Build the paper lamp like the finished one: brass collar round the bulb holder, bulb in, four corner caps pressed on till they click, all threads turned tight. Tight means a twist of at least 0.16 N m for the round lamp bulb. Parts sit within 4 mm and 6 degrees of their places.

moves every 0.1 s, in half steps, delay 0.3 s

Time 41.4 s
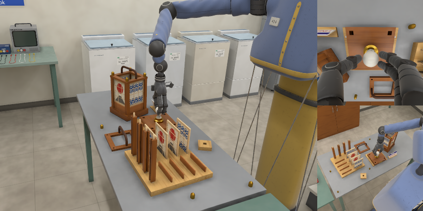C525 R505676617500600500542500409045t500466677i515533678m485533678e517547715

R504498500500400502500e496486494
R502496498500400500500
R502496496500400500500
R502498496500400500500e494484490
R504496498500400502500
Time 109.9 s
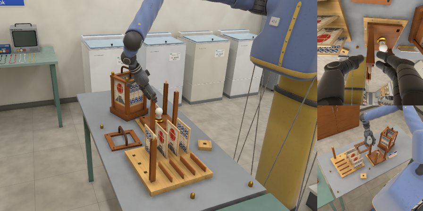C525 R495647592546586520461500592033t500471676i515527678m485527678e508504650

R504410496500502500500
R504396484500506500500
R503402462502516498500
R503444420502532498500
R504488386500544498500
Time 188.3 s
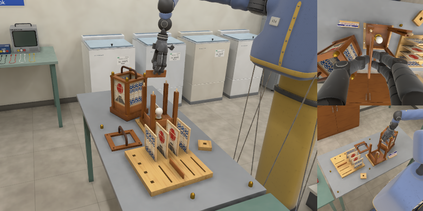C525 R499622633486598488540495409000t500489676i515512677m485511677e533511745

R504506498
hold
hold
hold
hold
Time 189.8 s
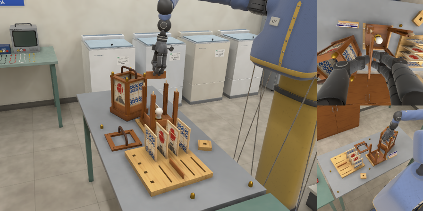C525 R499624633487598488540494409000t500489676i515512677m485511677e533512745

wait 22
R502486500500498500500
R502478500
R504486498
R504502498
R502510498502500500500
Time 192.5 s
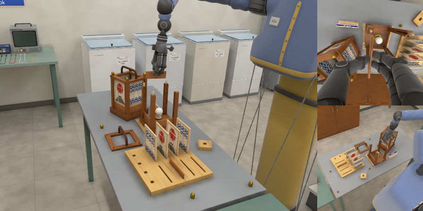C525 R499624633487598488541494409000t500489676i515512677m485511677e533511745

R502510498
R504506498
hold
hold
hold
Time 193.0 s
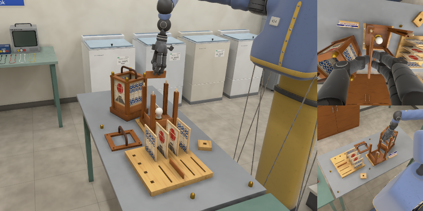C525 R499624633487599488541495409000t500489676i515512677m485511677e532512744

hold
hold
hold
hold
hold
hold
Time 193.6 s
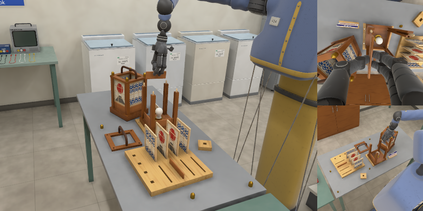C525 R499625633487599488541495409000t500489676i515512677m485511677e532512744

hold
R502504500
R502512500
R504516500
R504516500
R502514500
R502510498
R504504498
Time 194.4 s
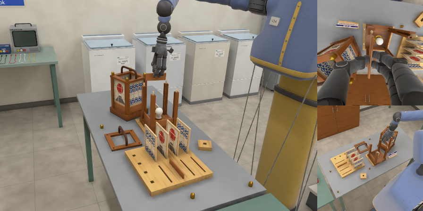C525 R499628633487599488541495409000t500489676i515512677m485511677e532513744

hold
hold
hold
hold
R502500498
R504504498
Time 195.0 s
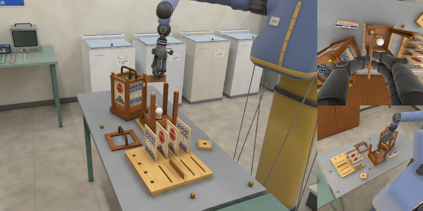C525 R499630633487599488541495409000t500489676i515512677m485511677e532514744

R504504498
hold
R504500498
R504504500
R504508500
R504508500
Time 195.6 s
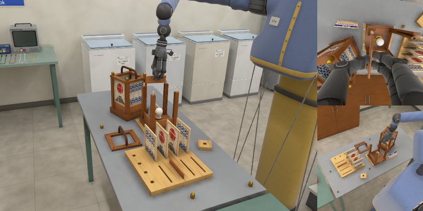C525 R499631633487599488541495409000t500489676i515512677m485511677e532515744

R506508500
R506508500
R506508500
R502508500500500498500
R500508498502500494500e494498492
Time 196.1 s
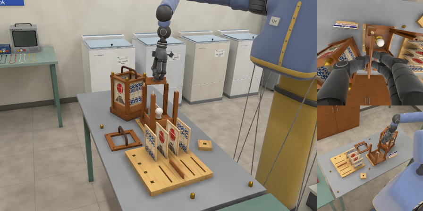C525 R500634633487599488541495409000t500489676i515512677m485511677e532516744

R498508496504500492500
R496504494504500490500
R496502496504500488500
R500500498504500492500
hold
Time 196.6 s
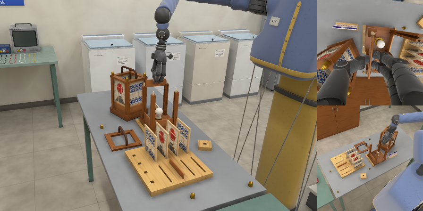C525 R499637634491599490541494409000t500489676i515512677m485511677e530516741

hold
hold
R502510500
R502526500t500516493i500487495m500483492
R502538500t500514494i500489495m500484492
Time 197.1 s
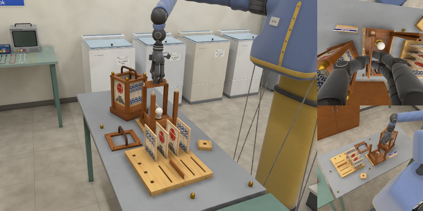C525 R499638633496600492541494409000t500489676i515512677m485511677e528515738

R502544500500500498500t500513495i500490496m500486493
R504548498496500498500t500512495m500487494e500524502
R504550496490500498500t500511495i500491496m500488494e506522510
R504554496486500496500t500511496i500491497
R502556498482500494500i500492497
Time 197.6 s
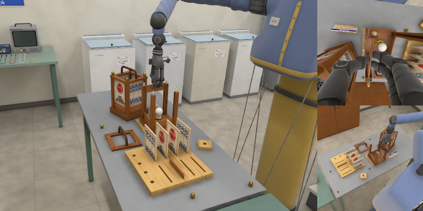C525 R498646633497600492541494409000t500489676i515512677m485511677e527519737

R502560502482500494500t500510496
R500560506484500494500m500488495
R502564504488500496500
R502564500494500500500e496530492
R504564498e492528486
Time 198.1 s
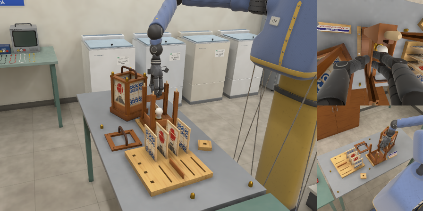C525 R499661633502598481540482410001t500489676i515512677m485512677e529526740

R504562498e490528482
R504554500
R502542498
R504528498
R504518498
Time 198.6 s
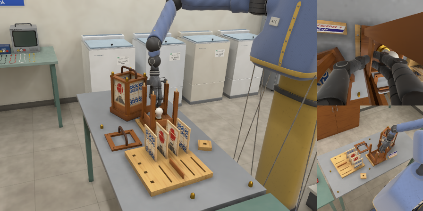C525 R498679633504597477540477411001t500489676i515512678m485512678e528534738

hold
R502500498
hold
hold
R502498500
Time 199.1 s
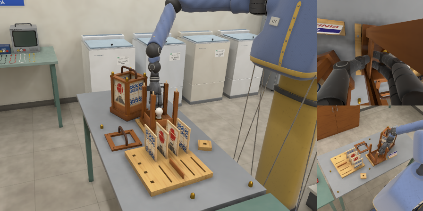C525 R499686634504597477540477411001t500489676i515512678m485512677e527537736

hold
R502498498
hold
Rt500506498i500495498m500493497
Rt500501500i500499500m500499500
Rt500499500i500501500m500501500
Rt500498500i500502500m500502500
Rt500497500i500504500m500503500
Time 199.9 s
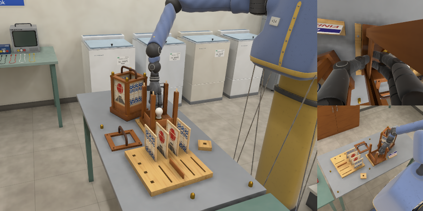C525 R499686634503597477540477411001t500488676i515512678m485512677e527537736

Rm500503500
Rt500498500i500501500m500502500
Rt500497500
hold
Ri500501500
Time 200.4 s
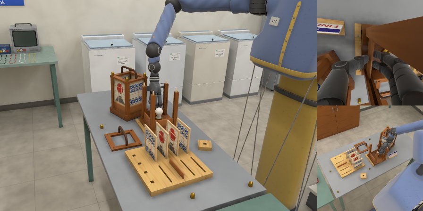C525 R498686633504597477540477411009t500485677i515517678m485516678e527538736

R502488498i500501500
R502470498
R504448498
R504428500
R504412500e512462522
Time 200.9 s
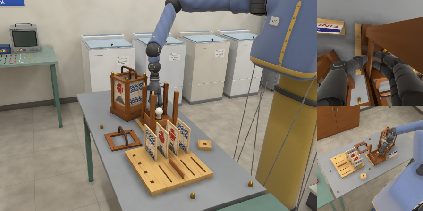C525 R498685633504597476540477411012t500482677i515517678m485516678e527537736

R502390498e514454524
R502374496t500494500i500505500m500506500e516454526
R502368498e519456530
R504368498
R506368494
